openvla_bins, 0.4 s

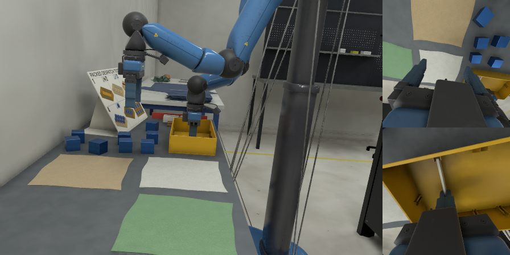R 4 52 1261, -8 97 24, -1 -25 97, 3. L -179 -83 969, -7 97 25, 0 -25 97, 94. Base. Camera 1193, 7 -97 -25

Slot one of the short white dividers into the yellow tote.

128 131 129 128 128 128 1 128 128 128 128 128 128 255 128 128 128
